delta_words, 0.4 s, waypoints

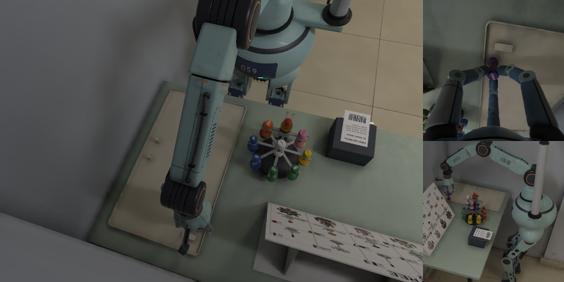R -95 830 177, -1 100 0, -76 -1 65, 18, tips 0 -18 146, 14 8 146, -15 8 146. Base. Camera 1677, -6 89 45, 100 7 0

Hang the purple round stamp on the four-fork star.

R right 4 up 23 away 11 tipaway 0 close 15t500506497i492495496m508496496 B500500500
